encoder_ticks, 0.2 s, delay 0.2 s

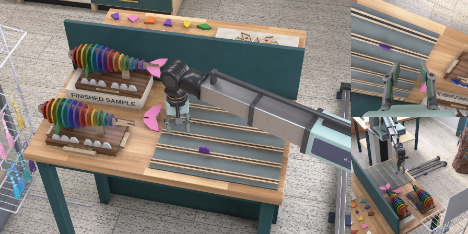R joints 18 91 144 144 0 -91 51, 760 -233 110, 0 0 -100, 94 35 0, 48. Torso joints 654. Base. Camera 412 955 1384, 20 -68 -70, -97 -25 -4
2255,3089,144,144,2050,1007,2634,48,654,0,0,2048

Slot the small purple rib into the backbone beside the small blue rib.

2273,3075,112,112,2049,1022,2810,48,654,0,0,2048
